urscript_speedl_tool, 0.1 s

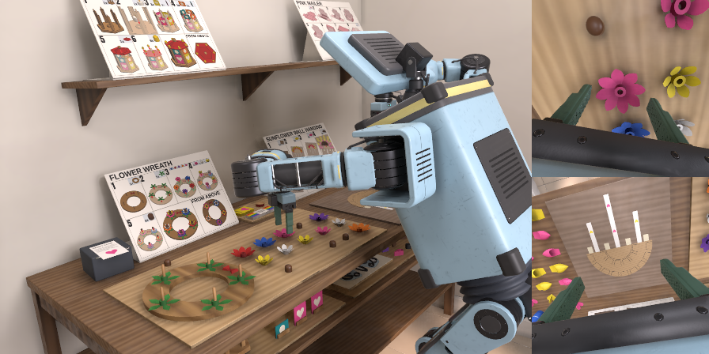R 429 315 1733, 0 100 0, -69 0 -72, 110. L 25 550 1432, 0 100 -1, 37 0 -93, 81. Base. Camera 600, -2 26 97, 100 6 0

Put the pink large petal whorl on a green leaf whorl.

speedl(in_tool([0.000, 0.000, 0.000, 0.00, 0.00, 0.00]), a=5) # right
rq_move(0) # right
speedl(in_tool([-0.009, -0.001, 0.021, 0.00, 0.00, 0.00]), a=5) # left
rq_move(68) # left
set_base([0.000, 0.000, 0.00])
